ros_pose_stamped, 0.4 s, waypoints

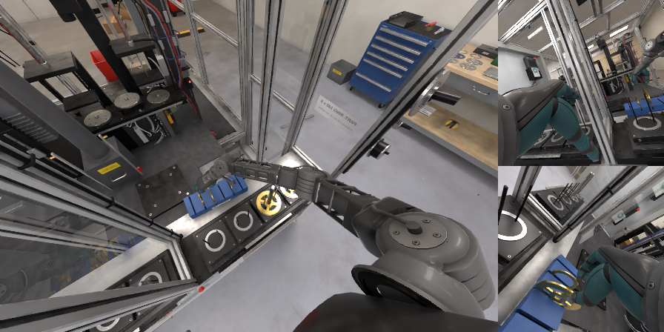R 616 -146 205, 25 -5 -97, 25 97 1, 32, tips 15 24 124, 21 70 125, 4 70 125, -13 71 121. L 174 183 279, 65 -17 -74, -76 -20 -62, 96, tips 15 12 123, 21 -106 124, 4 -106 125, -13 -107 122. Base. Camera 210 -48 986, 38 -37 -85, -70 -72 0
right_pose: {position: {x: 0.6163, y: -0.1459, z: 0.2049}, orientation: {x: 0.124, y: 0.984, z: -0.011, w: 0.129}}
right_gripper: {position: 0.0317}
right_thumb: {thumb_x: 0.0149, thumb_y: 0.0236, thumb_z: 0.1242}
right_index: {index_x: 0.0212, index_y: 0.0701, index_z: 0.1251}
right_middle: {middle_x: 0.0038, middle_y: 0.0705, middle_z: 0.1251}
right_ring: {ring_x: -0.0129, ring_y: 0.0709, ring_z: 0.1214}
left_pose: {position: {x: 0.1743, y: 0.1827, z: 0.2792}, orientation: {x: -0.703, y: 0.612, z: -0.323, w: 0.163}}
left_gripper: {position: 0.0960}
left_thumb: {thumb_x: 0.0150, thumb_y: 0.0120, thumb_z: 0.1231}
left_index: {index_x: 0.0211, index_y: -0.1057, index_z: 0.1242}
left_middle: {middle_x: 0.0040, middle_y: -0.1062, middle_z: 0.1253}
left_ring: {ring_x: -0.0126, ring_y: -0.1069, ring_z: 0.1215}
base: {forward: 0.0000, left: 0.0000, turn_left: 0.000}

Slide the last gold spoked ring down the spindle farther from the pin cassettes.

right_pose: {position: {x: 0.6199, y: -0.1493, z: 0.1849}, orientation: {x: 0.123, y: 0.984, z: -0.013, w: 0.132}}
right_gripper: {position: 0.0225}
right_thumb: {thumb_x: 0.0149, thumb_y: 0.0286, thumb_z: 0.1242}
right_index: {index_x: 0.0212, index_y: 0.0661, index_z: 0.1251}
right_middle: {middle_x: 0.0038, middle_y: 0.0655, middle_z: 0.1251}
right_ring: {ring_x: -0.0129, ring_y: 0.0659, ring_z: 0.1214}
left_pose: {position: {x: 0.1736, y: 0.1829, z: 0.2792}, orientation: {x: -0.702, y: 0.615, z: -0.321, w: 0.162}}
left_index: {index_x: 0.0211, index_y: -0.1056, index_z: 0.1242}
base: {forward: -0.0002, left: -0.0004, turn_left: 0.000}
